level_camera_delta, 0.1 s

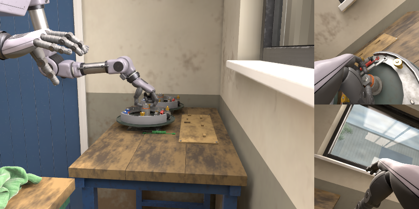R -214 36 698, 72 67 18, 69 -68 -25, 96, tips 15 -12 123, 26 105 124, 5 106 125, -16 106 122, -40 102 103. L -50 262 1292, -1 100 1, -100 -1 8, 20, tips 15 -22 108, 23 -70 109, 5 -43 74, -11 -40 66, -27 -37 59. Base. Camera 346, 0 19 98, 100 0 0

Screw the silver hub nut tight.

R500500500i500500500 L498500500501441499501t500500500i501500500m500500500r500500499l500500499 B500500500
